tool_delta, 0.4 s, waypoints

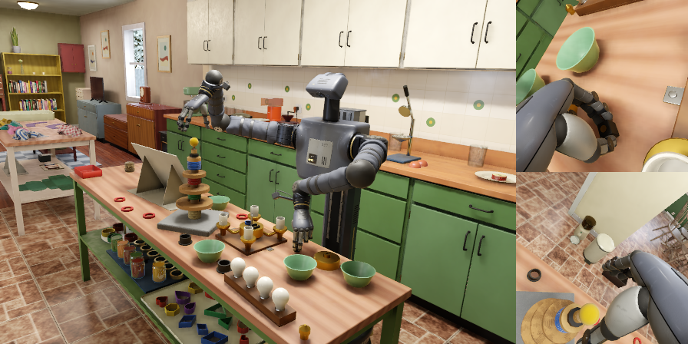R -245 233 1564, 0 100 0, -70 0 -71, 96, tips 15 -12 123, 21 106 124, 4 106 125, -13 107 122, -28 104 102. L 170 639 1338, 0 100 0, 2 0 100, 19, tips 15 -27 125, 24 -61 126, 7 -62 126, -10 -40 66, -21 -39 60. Base. Camera 663, 1 26 97, 100 -3 0

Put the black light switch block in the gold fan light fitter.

R500500500 L500500496500500500483t502480494i498510497m499508497r500500495l501498495
